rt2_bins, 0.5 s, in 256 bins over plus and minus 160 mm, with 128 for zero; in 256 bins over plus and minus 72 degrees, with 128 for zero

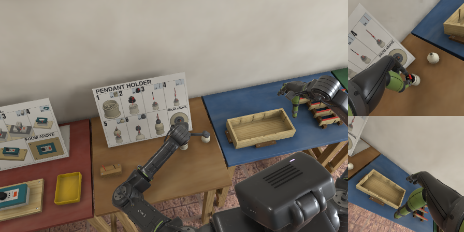R 473 -298 289, 0 0 -100, 100 0 0, 96, tips 15 -12 123, 21 106 124, 4 106 125, -13 107 122, -28 104 102. L 544 106 76, 0 -1 -100, -98 22 0, 3, tips 15 -33 124, 16 -57 126, 7 -45 63, -10 -43 56, -22 -42 51. Base. Camera -99 252 1137, 59 -10 -80, -22 -97 -4

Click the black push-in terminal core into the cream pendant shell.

0 128 128 128 128 128 128 0 128 128 128 128 128 128 128 128 128 128 128 128 128 128 128 131 129 122 128 128 131 255 128 128 128 128 128 128 128 128 128 128 128 128 128 128 128 128 128 128
